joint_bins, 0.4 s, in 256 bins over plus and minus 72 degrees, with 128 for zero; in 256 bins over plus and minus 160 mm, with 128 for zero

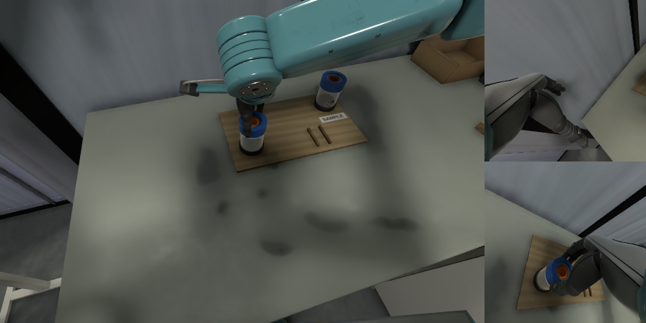R joints 120 15 -111 108 68 -83 113, 516 -48 938, -1 -1 -100, 96 -30 -1, 53, tips 15 12 124, 22 79 125, 4 81 125. L joints 140 44 -82 85 90 -100 42, 527 252 1263, 0 0 -100, -100 0 0, 96, tips 15 12 123, 21 -106 124, 4 -106 125. Torso joints 237. Camera 170 -5 1280, 57 -4 -82, -7 -100 0

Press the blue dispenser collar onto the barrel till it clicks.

128 128 129 128 129 128 128 101 128 128 128 128 128 128 128 128 128 128 128 128 128 128 128 128 255 128 128 128 128 128 128 128 128 128 128
